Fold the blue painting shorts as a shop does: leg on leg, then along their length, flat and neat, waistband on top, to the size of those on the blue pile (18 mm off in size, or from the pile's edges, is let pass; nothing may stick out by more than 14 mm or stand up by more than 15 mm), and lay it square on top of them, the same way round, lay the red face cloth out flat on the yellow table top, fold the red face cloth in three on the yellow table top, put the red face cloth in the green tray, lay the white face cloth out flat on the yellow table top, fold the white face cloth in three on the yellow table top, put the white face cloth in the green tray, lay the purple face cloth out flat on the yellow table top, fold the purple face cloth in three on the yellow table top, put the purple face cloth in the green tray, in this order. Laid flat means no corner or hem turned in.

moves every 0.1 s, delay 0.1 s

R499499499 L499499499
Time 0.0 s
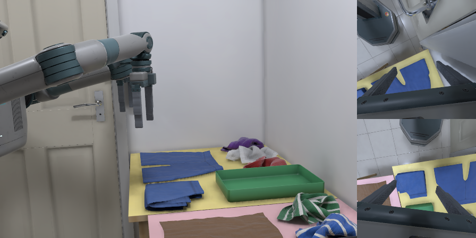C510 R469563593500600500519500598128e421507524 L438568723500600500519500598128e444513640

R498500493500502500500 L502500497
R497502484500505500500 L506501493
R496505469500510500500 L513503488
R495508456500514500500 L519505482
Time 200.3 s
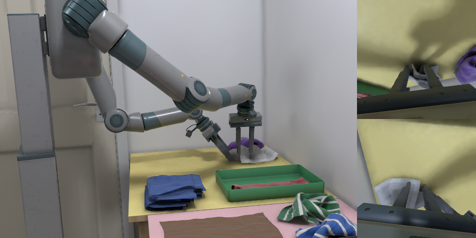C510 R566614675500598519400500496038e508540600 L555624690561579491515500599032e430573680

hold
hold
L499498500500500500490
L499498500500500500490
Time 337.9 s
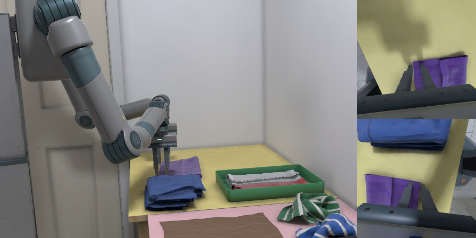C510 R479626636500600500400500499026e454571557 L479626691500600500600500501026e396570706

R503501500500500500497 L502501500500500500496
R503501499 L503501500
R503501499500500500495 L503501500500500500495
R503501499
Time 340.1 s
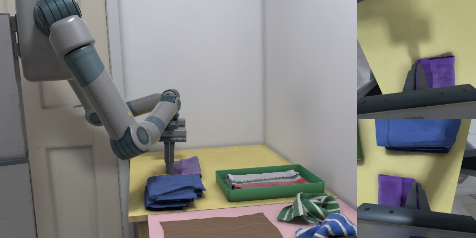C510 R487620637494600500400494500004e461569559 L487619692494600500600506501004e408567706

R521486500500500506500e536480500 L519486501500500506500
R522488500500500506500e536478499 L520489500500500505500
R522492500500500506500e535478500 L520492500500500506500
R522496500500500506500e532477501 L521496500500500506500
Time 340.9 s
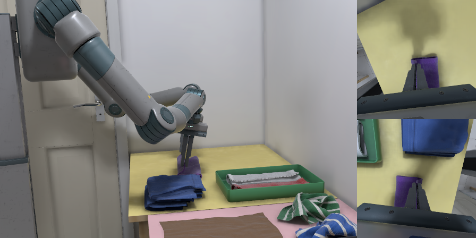C510 R502614637479598499402479500004e481556560 L501614691479598500598521501004e431557702

R520508500500500506500 L519507500500500506500
R518511500500500505500 L517510501500500505500
R514512500 L514511500
R510510500500500502500 L510511500501501502500
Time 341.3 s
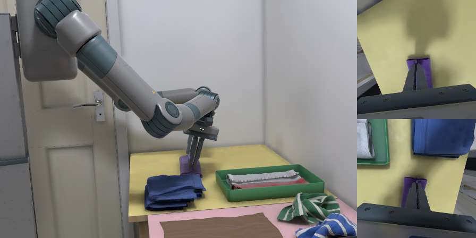C510 R509617637472596499404472500004e485553563 L508617692472596499596528501004e442550698

R505506500
hold
L499500500500500500500
hold
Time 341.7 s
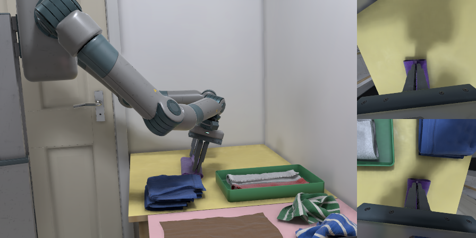C510 R512620637470595500405470500004e486552565 L511620692470595500595530500004e446547696

hold
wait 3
L498498500
hold
hold
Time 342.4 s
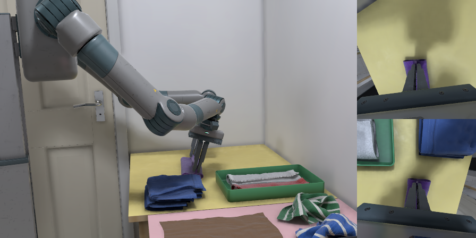C510 R512620637470595500405470500004e486552565 L511620692470596500596530500004e446547696

hold
R499499500500500500510 L498498500500500500510
R499498500501500499520 L499497500500499499520
R500496500501500497500 L500496500500499498500
R501496499500500495504 L501496500500500496504
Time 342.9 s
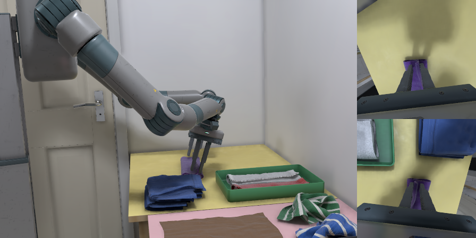C510 R512620637471596500404471500024e485552565 L511620692471596500596529501024e445547696

R504495500500500493500 L503496500500500493500
R506495500500500490500 L505495500500500490500
R509494500501500488500 L508494501500500487500
R510492500500500486508 L510492500500500486508
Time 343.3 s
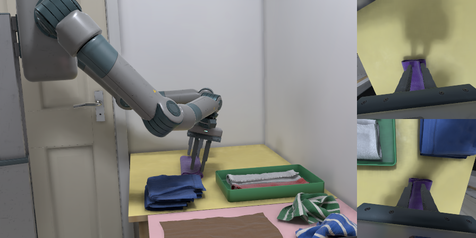C510 R513619637478597500403478500028e485552563 L512618692477597500597523501028e442550698

R511488500500500486500 L511488500500500485500
R510485500501499486508 L510486500500499486508
R505486499501493489500 L505486500501493489500
R500488498501485492508 L500488501501486493508
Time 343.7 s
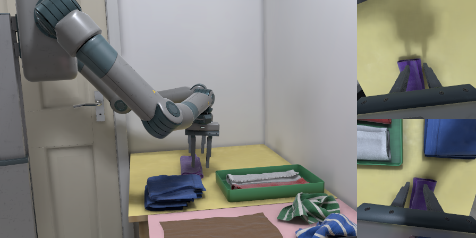C510 R517615637494600500400494500044e485553560 L516615692494600500600506501044e435554701

R496490499500480496500 L497490501501480496500
R495491499500478498508 L495491501500478498508
R495492498500478499500 L495492501500478499500
R494493498500478499508 L495493501500478499508
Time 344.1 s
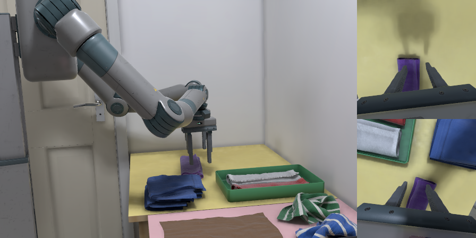C510 R517612636501600500402501480060e487551557 L516612692501600500598499520060e431557700

R494493498500478499500 L495494501500478499500
R494494499500478500508 L495494501500478499508e498505487
R495494498500478500500 L495494501500478499500
R495495498500478500508 L495495500500478500508
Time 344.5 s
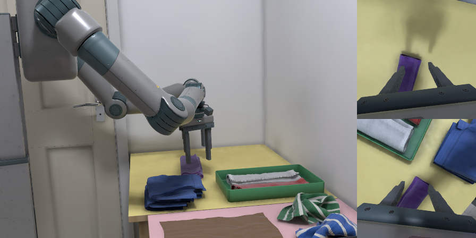C510 R515610636502600500410502456076e489549554 L514610693502600500589498545076e429559697

R494495498500478499500 L495496501500478500500
R494496499499478499508 L495496502500478500508
R495497498499478499500 L494497501500478499500
R495497498499478499508 L494497501500478499508
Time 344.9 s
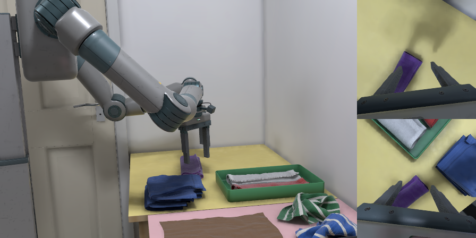C510 R514609635503600501425502434092e492546553 L513608693502600500575498566092e428561693

R495497498500478499500 L494497501500478499500
R494497498500478499500 L495497501500478499500
R494498499499478500500 L495498501499478499500
R494498499499478500500 L495498501499478499500
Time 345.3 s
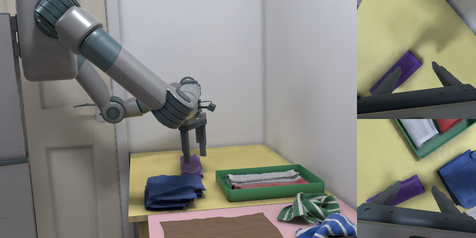C510 R512608635504600501445503417100e494543551 L511608694504600500555498583100e427563689

R495498499499478499500 L495499502499478499500
R495498498499477499500 L495498501500478499500
R494499498499478499500 L495499501500478499500
R494499498499478500500 L495499501499478500500
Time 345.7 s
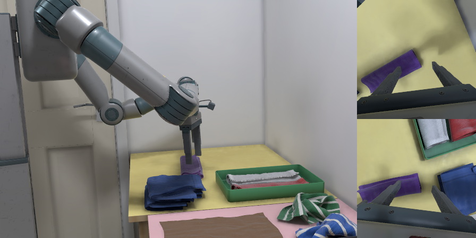C510 R511608635504600500468502405100e496541550 L510607694505600500532498595100e426564685

R494499499500478499500 L495499501499478500500
R495499499499479499500 L495499501499479499500
R496499499499485500500 L496499501500485499500
R497499499500492500500
